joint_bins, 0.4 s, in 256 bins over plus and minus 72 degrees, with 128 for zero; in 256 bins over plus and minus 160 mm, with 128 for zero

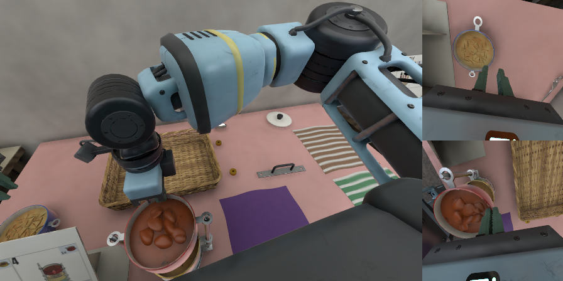R joints 128 10 -95 110 106 -82 13, 350 26 1041, -2 0 -100, 100 -10 -2, 3. L joints 119 58 -109 80 -84 79 -78, 543 439 947, 0 1 -100, 99 -16 0, 21. Torso joints 453. Base. Head -18 46. Camera 163 -25 1369, 66 -22 -72, -31 -95 0

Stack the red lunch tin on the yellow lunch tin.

126 128 127 128 126 129 128 1 128 128 128 128 128 128 128 49 128 128 128 128 128 128
